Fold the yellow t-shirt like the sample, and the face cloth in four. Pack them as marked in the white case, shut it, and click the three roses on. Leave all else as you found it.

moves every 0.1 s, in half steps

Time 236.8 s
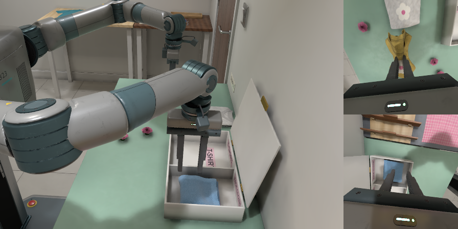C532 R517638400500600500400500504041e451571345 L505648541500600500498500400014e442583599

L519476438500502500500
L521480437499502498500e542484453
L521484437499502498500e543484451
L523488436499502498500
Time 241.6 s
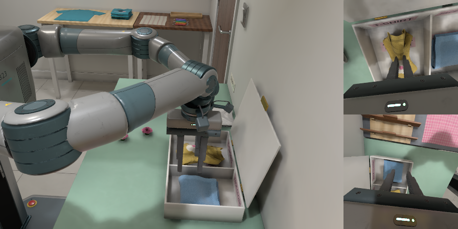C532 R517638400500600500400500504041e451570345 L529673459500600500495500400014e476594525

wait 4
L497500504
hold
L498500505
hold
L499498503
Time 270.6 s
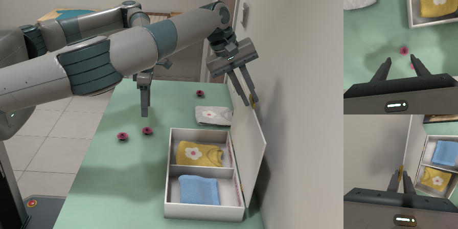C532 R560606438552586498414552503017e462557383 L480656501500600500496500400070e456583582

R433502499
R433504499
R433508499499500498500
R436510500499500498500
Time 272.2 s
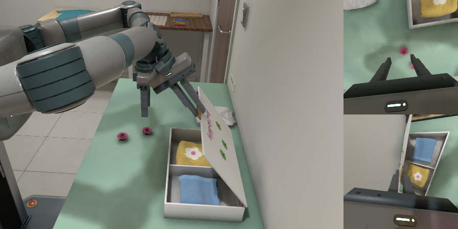C532 R525617439560580498420560503013e454554361 L480656501500600500496500400070e456583582

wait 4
R497498499
hold
hold
R498498501
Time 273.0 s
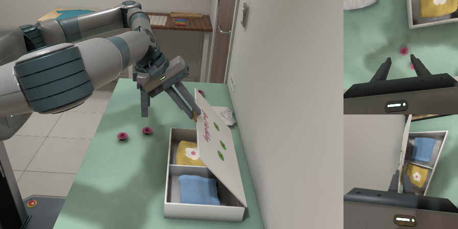C532 R522619439562578498422562503013e453554361 L480656501500600500496500400070e456583582

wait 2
R494502501499500498500
R489508501500500496500
R482514500499500494500
R476520500500500491500
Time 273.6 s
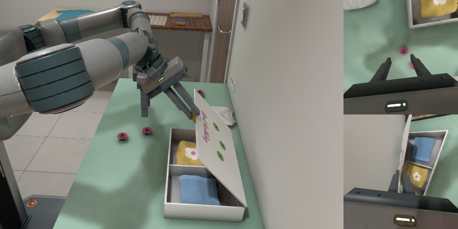C532 R521620439563577497423563503013e453554361 L480656501500600500496500400070e456583582

R471526500499500489500
R470530501501500488500
R467532500500500487500
R467532500500500487500
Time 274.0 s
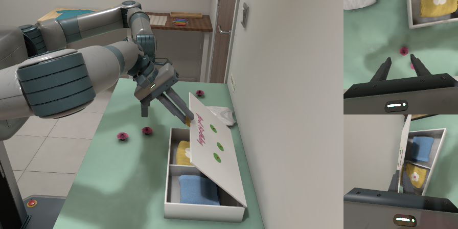C532 R517625439568573497427568503013e454556360 L480656501500600500496500400070e456583582

R467534500498500487500
R469534499498500487500
R470536501501500488500e511520510
R471538500501500488500e513524509
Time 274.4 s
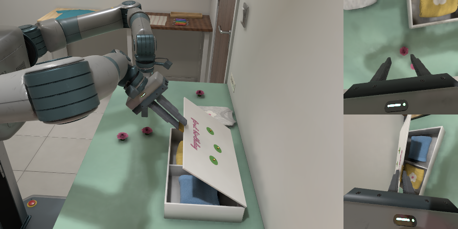C532 R513630440573569497432573502013e456559361 L480656501500600500496500400070e456583582

R471538500501500488500
R473538499498500487500
R475538499498500487500
R476542500499500489503
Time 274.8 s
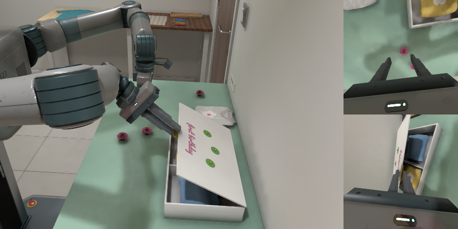C532 R509636440577564497436577502013e458563363 L480656501500600500496500400070e456583582

R476542500
R478544500500500496500
R479544499
R480544500501500497500
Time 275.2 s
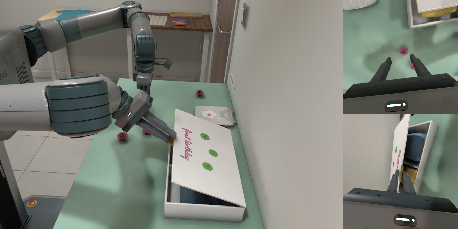C532 R505643440579561497439579502016e461569365 L480656501500600500496500400070e456583582

R482546500e513534514
R484546499
R485548501499500498500
R487546500499500498503
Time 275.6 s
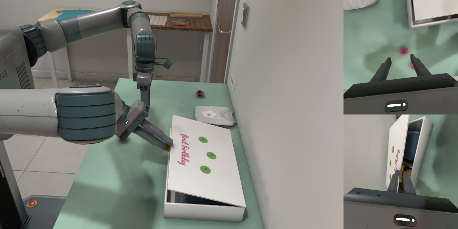C532 R503651440580560497440580502016e463574367 L480656501500600500496500400070e456583582

R488548499499500498500
R490546498
R493546499501500497500
R495542498
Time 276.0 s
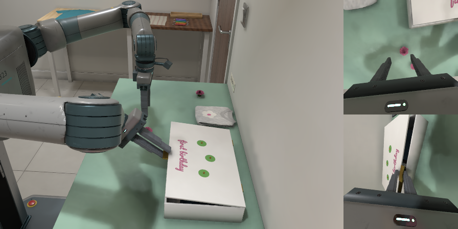C532 R502659440580560497440580502019e465581368 L480656501500600500496500400070e456583582

R496534500
R497526499499500498500
R497516499
R497508499
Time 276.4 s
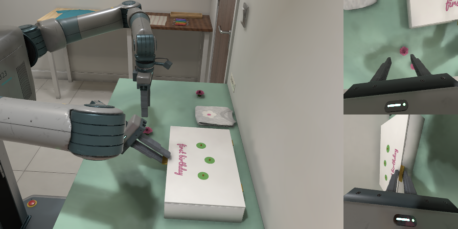C532 R502664440581559497441581502019e466586369 L480656501500600500496500400070e456583582

hold
hold
R488500499501500502500
R478500500502500504503e500494500
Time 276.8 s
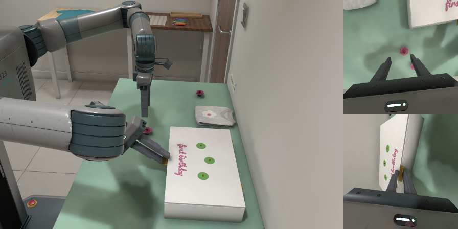C532 R501664440581559497441581502019e466586369 L480656501500600500496500400070e456583582

R464500499502500508500 L498502496
R456496496502498513500 L498508492500500500497
R453492485500496520500 L502524486
R452488470501494526500 L503540479
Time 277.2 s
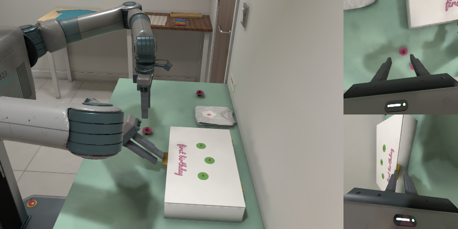C532 R495664439576565498435576502022e465584368 L480658500500600500496500400067e457583582

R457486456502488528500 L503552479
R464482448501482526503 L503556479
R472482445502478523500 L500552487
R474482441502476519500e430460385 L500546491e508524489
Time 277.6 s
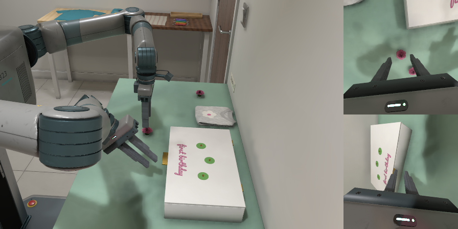C532 R490662432566575505426567496025e458578354 L481666497500600500496500400067e459588579

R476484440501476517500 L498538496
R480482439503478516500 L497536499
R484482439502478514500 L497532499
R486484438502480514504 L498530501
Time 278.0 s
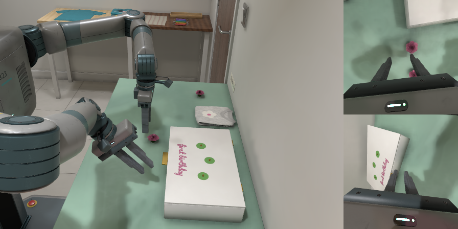C532 R487659422559580514421560488026e446573337 L480672497500600500496500400067e460591578

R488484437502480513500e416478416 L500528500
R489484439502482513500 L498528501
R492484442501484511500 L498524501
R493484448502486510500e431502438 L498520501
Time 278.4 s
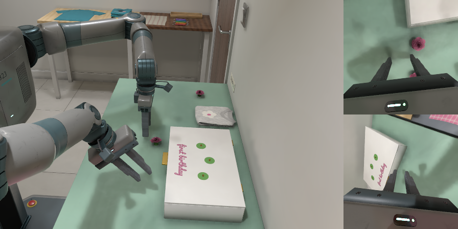C532 R485657413552583520419555480029e433570324 L481676497500600500496500400067e460594578

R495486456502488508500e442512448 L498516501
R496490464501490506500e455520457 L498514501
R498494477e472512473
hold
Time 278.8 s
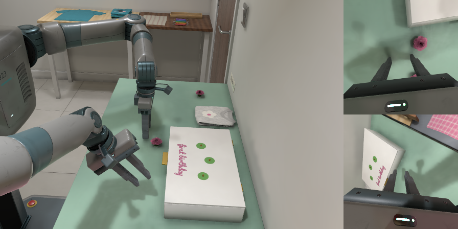C532 R485656407548585523418553476029e424571316 L481679497500600500496500400067e460596578

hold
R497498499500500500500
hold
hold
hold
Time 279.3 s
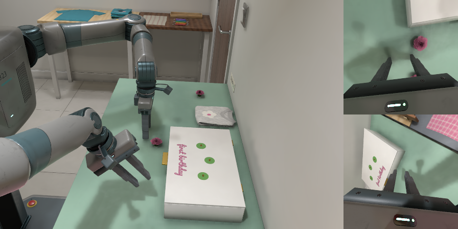C532 R485656407548585523418553476029e423572316 L481679497500600500496500400067e460596578

hold
hold
hold
L499498503
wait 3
L498490501
L498482501
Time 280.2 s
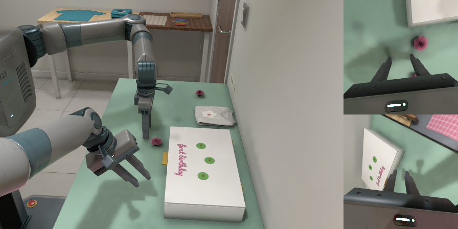C532 R485656407548585523418553476029e423572316 L481678497500600500496500400067e460596578

L498468501
L497460499
L499452498
L504448494498498501503
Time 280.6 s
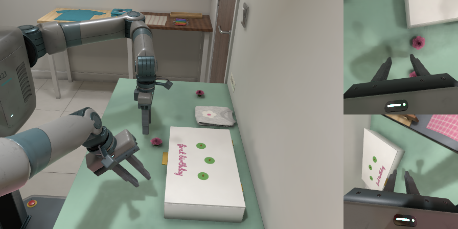C532 R485656407548585523418553476029e423572316 L481672497500600500496500400067e460593578

L511454481
L520466468499500503503e519480466
L526480457501500502500e527484454
R498498501 L530490452
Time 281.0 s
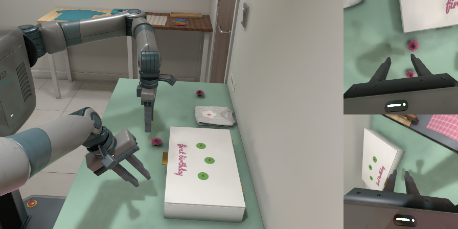C532 R485656407548585523418553476029e423572316 L484667492499600500496500400072e462589575

L530500451
L530504451
L527508454499500498500
L524510458499500498503
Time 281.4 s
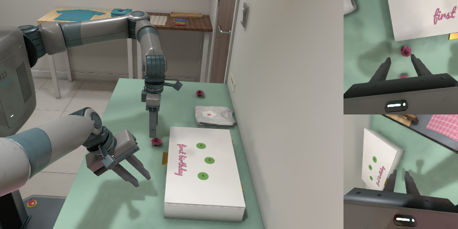C532 R485656407548585523418553476029e423572316 L489668484499600500496500400072e466590566

L521510466
L516508473
L509504482
hold
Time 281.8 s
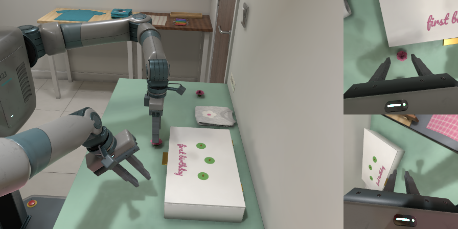C532 R485656407548585523418553476029e423572316 L491670480499600500497500400075e468591561

hold
hold
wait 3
L498504501
L497508499500500500496
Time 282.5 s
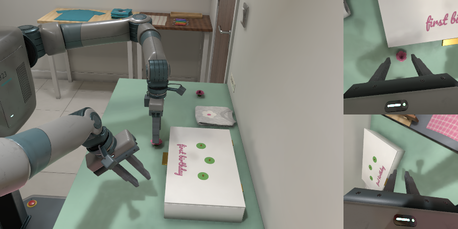C532 R485656407548585523418553476029e423572316 L491670480500600500496500400075e468591561

L497516499
L497520499499502498494
L497526499
L498528501499502498496
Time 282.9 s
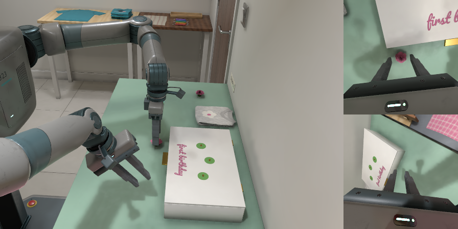C532 R485656407548585523418553476029e423572316 L491673479500600500496500400062e469593561

L498530501500500500500
L498528501
L498524501
L498518501
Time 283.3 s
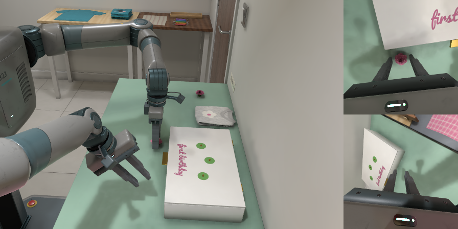C532 R485656407548585523418553476029e423572316 L491678479500600500496500400062e469596560

hold
L498504501500500500497
L498500501500500500497
hold
